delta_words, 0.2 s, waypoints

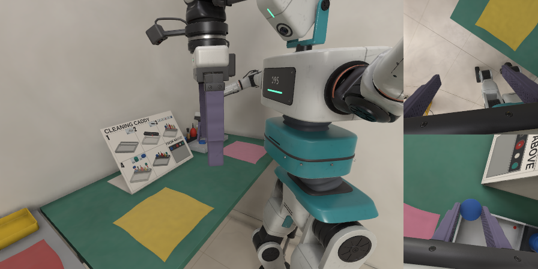R -13 399 1090, -17 93 -34, -89 1 46, 44. L 11 135 351, 0 100 0, -8 0 100, 128. Base. Camera 480, -1 32 95, 100 5 0

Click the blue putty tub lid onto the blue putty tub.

R left 36 up 7 away 36 tipaway 1 cw 9 close 10 L right 0 B500500500
